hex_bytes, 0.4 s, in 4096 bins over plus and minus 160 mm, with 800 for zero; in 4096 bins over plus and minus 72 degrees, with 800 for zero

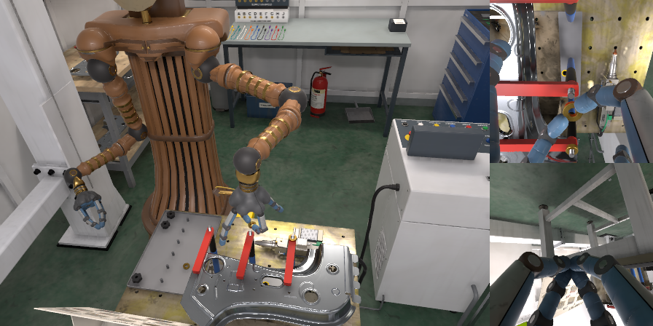R -767 1239 1143, 51 58 -64, 74 -67 -2, 6, tips 0 -14 178, 11 -2 179, 1 11 178, -10 -1 179. L -27 910 810, 0 100 0, -56 0 83, 20, tips 0 19 162, 116 0 177, 0 -20 162, -125 0 173. Base. Camera 1233, -3 62 79, 100 5 0

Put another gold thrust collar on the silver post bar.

800800800800800800FFF80080080080080080080080080080080080085983086071D804800F93800800800800800800800800800800800800800800800
